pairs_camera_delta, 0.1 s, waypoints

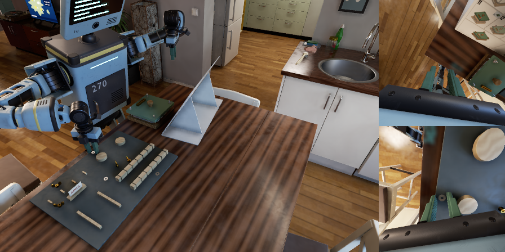R -429 108 1082, 1 78 63, 99 8 -11, 24. L -91 -399 1396, 1 79 62, -17 61 -78, 29. Base. Camera 780, 0 -78 -63

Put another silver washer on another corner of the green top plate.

R: position x=+0 y=+1 z=+1 rotation rx=+0.3 ry=+0.0 rz=-0.3 grip=-2 | L: position x=+0 y=+0 z=+0 | base forward=+0 left=+0 turn_left=+0.0
